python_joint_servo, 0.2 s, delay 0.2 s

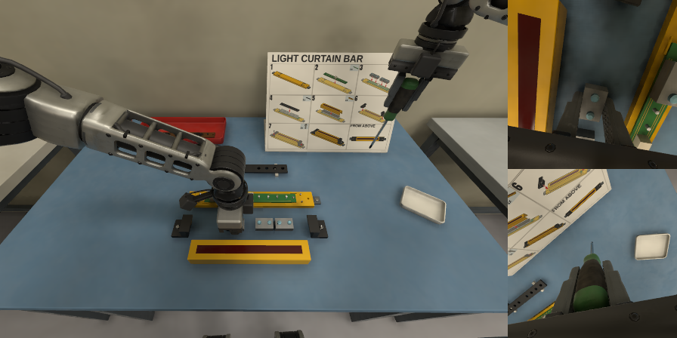R joints 104 50 -98 70 -82 96 -132, 526 -361 227, 0 0 -100, -48 -88 0, 29. L joints 92 17 -118 110 81 -64 2, 339 34 15, 1 0 -100, 100 -5 1, 27. Torso joints 460. Base. Head -2 49. Camera 118 -3 470, 66 -3 -75, -4 -100 0
right.servo_j([1.819, 0.875, -1.702, 1.217, -1.439, 1.683, -2.298])
right.gripper.move(0.029)
left.servo_j([1.605, 0.294, -2.059, 1.926, 1.419, -1.113, 0.038])
left.gripper.move(0.027)
torso.move(0.460)
base.move(0.000, 0.000, 0.000)
head.move(-0.042, 0.850)

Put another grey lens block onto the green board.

right.gripper.move(0.019)
left.servo_j([1.612, 0.297, -2.051, 1.929, 1.432, -1.119, 0.031])
left.gripper.move(0.001)
